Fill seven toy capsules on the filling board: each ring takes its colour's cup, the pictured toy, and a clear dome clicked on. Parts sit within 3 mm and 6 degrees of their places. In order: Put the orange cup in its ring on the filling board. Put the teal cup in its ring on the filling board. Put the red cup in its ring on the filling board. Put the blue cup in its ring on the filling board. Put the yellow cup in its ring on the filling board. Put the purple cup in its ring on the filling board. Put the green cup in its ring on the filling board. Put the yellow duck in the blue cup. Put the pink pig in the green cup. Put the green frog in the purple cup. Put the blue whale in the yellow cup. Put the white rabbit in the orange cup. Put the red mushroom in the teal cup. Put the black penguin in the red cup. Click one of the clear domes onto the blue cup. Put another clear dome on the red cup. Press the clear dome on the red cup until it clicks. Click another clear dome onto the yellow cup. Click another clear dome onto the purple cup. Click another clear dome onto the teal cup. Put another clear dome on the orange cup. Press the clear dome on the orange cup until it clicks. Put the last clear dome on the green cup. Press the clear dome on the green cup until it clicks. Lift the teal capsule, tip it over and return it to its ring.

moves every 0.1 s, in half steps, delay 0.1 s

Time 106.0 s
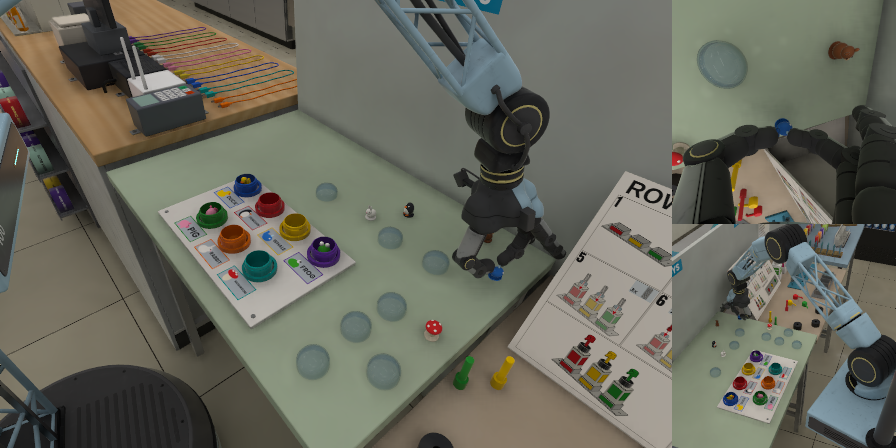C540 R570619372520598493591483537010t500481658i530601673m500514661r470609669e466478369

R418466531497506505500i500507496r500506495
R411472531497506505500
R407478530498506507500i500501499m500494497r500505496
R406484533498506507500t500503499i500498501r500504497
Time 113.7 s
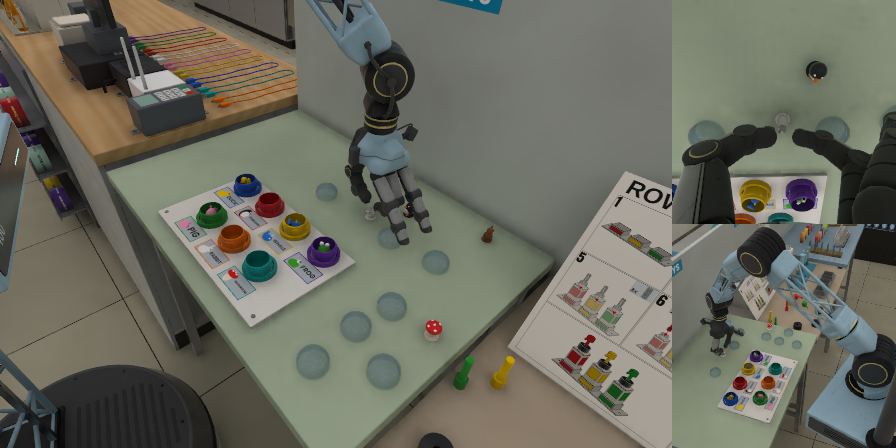C540 R522627415499600500559500419016t500480658i530624657m500519660r470625657e444474405

R500510500t500502500m500495500
Rt500503500m500495500
Rt500504500m500495500
Rt500504500m500495500
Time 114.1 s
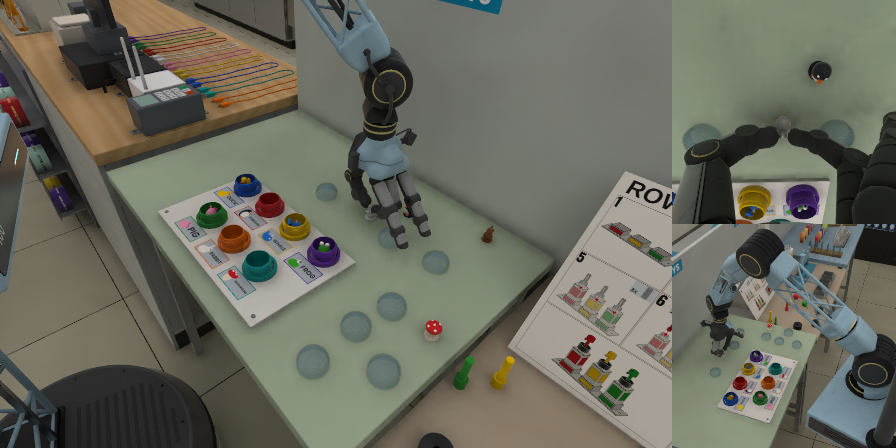C540 R522628415500600500559500419008t500482658i530624657m500513660r470625657e444474406

Rt500504500m500495500
Rt500500499m500498499r500499501
Rt500502497i500496504m500495496r500495504
R500502500t500504496i500493506m500492494r500493506
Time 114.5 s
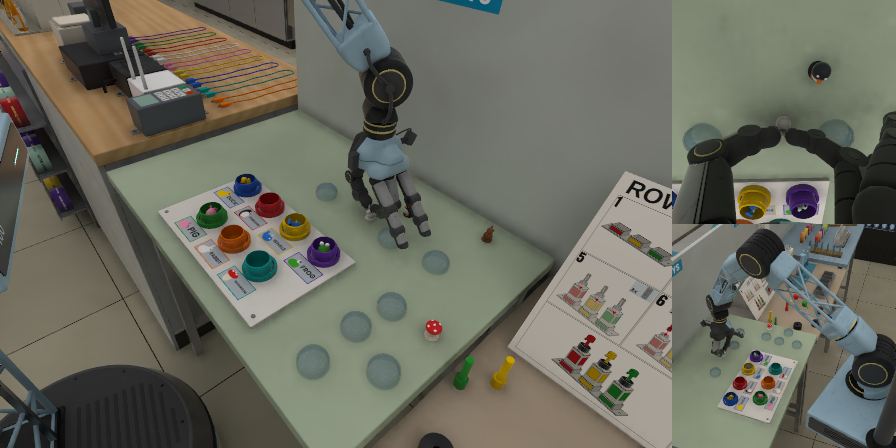C540 R522628415500600500559500419005t500483658i530624658m500511660r470624658e444474406

Ri500493506r500493506
Rt500505498i500492506m500493497r500492506
Ri500492506r500492506
Ri500492506r500492506
